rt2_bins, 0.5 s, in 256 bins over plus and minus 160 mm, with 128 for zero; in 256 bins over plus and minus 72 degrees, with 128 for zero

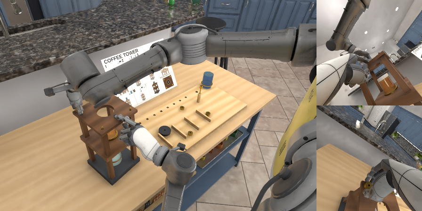R 728 131 321, 0 0 -100, 90 -43 0, 21, tips 15 32 134, 25 69 135, 7 70 134, -11 43 71. L 569 92 251, 87 6 -49, -49 -4 -87, 0, tips 27 -85 102, 32 -119 131, 5 -44 70, -11 -40 63. Base. Camera 186 463 836, 42 -64 -65, -83 -56 2

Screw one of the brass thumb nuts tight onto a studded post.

0 129 127 129 128 128 228 211 129 130 128 128 126 128 128 127 129 128 128 128 128 127 128 128 128 128 255 128 128 128 128 128 128 128 128 128 128 128 128 128 128 128
